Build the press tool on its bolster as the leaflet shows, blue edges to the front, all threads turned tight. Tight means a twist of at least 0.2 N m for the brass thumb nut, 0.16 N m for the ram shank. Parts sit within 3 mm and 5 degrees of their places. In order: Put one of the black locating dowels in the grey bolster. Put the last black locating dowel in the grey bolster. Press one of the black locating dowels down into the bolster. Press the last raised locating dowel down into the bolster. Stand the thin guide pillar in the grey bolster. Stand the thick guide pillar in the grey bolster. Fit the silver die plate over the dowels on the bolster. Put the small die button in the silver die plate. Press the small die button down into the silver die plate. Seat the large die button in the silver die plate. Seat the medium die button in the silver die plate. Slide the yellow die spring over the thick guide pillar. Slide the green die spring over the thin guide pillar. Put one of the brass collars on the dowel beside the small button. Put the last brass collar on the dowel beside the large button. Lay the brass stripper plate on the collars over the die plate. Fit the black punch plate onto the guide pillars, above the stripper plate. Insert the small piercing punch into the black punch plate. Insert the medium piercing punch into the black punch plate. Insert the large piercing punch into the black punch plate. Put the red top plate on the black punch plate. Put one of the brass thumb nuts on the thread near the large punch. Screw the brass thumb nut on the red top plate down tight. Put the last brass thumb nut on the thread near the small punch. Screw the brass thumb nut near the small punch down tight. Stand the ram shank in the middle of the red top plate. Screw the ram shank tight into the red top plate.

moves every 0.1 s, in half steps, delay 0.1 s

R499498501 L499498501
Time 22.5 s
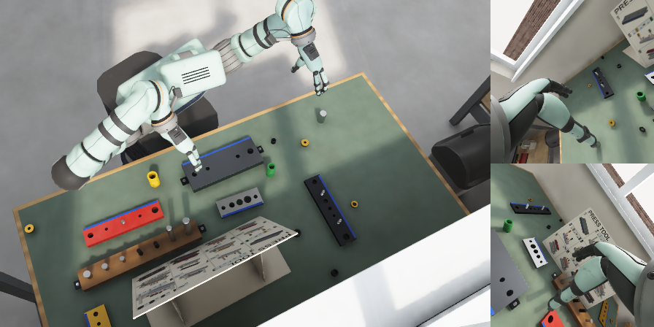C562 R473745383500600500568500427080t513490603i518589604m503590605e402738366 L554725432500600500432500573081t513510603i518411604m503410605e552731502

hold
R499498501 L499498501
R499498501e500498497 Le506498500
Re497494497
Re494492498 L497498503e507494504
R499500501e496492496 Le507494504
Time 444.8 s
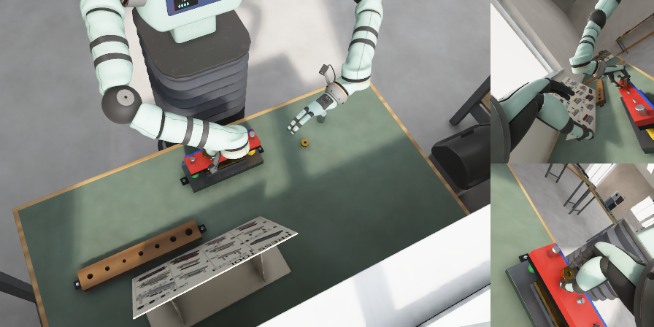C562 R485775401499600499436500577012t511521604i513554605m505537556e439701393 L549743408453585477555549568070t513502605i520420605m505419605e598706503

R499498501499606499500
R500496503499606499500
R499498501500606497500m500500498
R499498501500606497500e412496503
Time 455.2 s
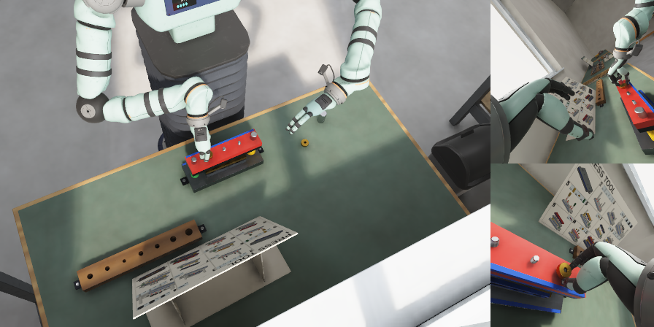C562 R484775399500600499511499401007t509525603i513553605m506537553e408741418 L549743408453585477555549568070t513502605i520420605m505419605e598706503

Rt502499500i500501500
Rt503499500i500502500
Rt504495500i500506500m500499504
Rt505495500i500507500m500499506
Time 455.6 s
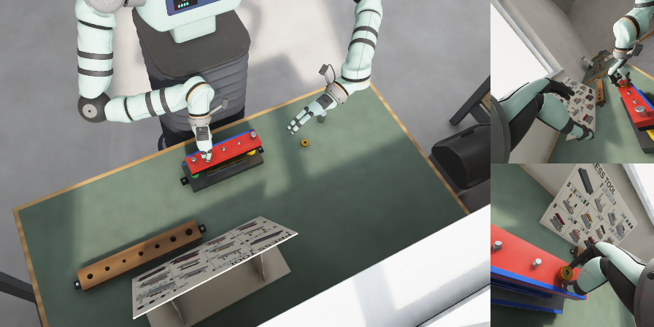C562 R485775400500600499511499401013t508521604i513556605m506537553e408742418 L549743408453585477555549568070t513502605i520420605m505419605e598706503

Rt505495500i500505500m500499507
Rt502498500m500500505
R499498501499494504500m500500504
R501498501498484511500t499500501
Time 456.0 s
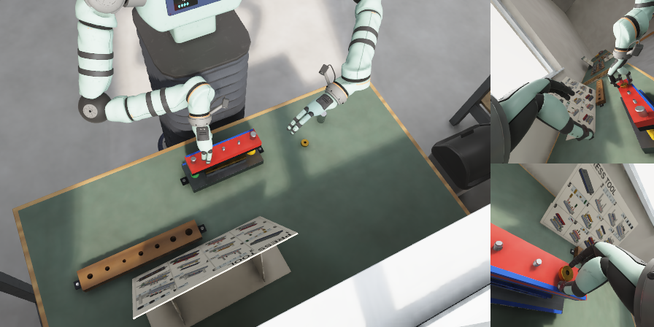C562 R485775400499600499511500401020t513516604i513562605m506536559e408742418 L549743408453585477555549568070t513502605i520420605m505419605e598706503

R503496503497476519500e511482475
R503496503494468524500
R504498501492464527500t500501500
R506498502490462529500
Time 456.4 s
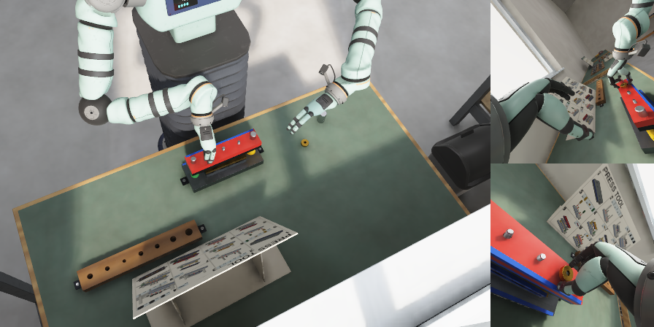C562 R485775400486599495529499404020t512516605i513562605m506536562e411738414 L549743408453585477555549568070t513502605i520420605m505419605e598706503

R506498505486458531500
R505498507482456529500e518472473
R502498507479454530500e517468472
R502498507475452528500
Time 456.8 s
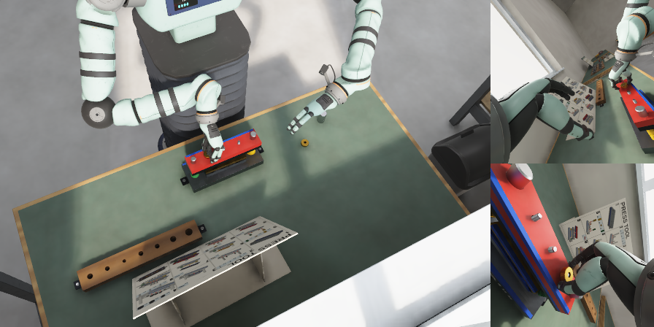C562 R486775400468592477557499418020t512517604i513562605m506536562e415733409 L549743408453585477555549568070t513502605i520420605m505419605e598706503

R500498506480462522500
R497498503491482510500
hold
hold
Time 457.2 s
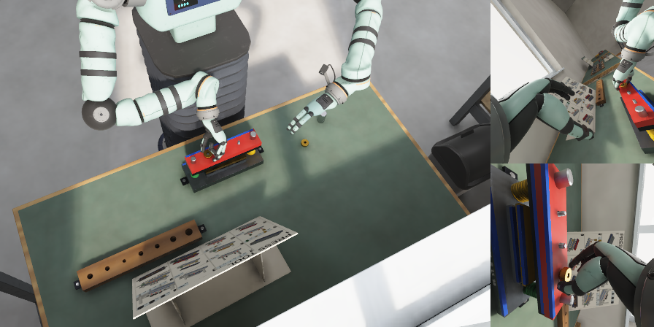C562 R487775400463581455577500436020t512516604i513562605m506536562e417729405 L549743408453585477555549568070t513502605i520420605m505419605e598706503

R500496503
hold
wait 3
Ri500496500
hold
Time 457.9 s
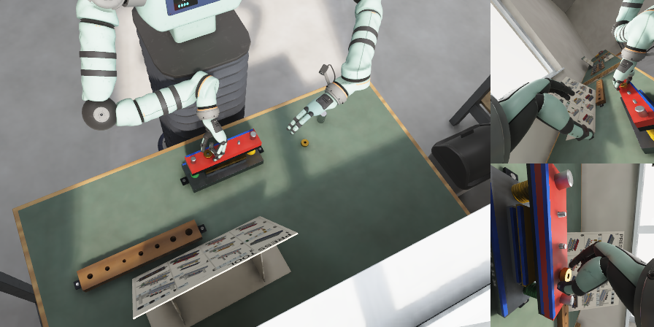C562 R487775400463582455577500436020t512516604i513562605m506536562e417729405 L549743408453585477555549568070t513502605i520420605m505419605e598706503

Ri500496500
Ri500496500
Ri500496500
Ri500496500
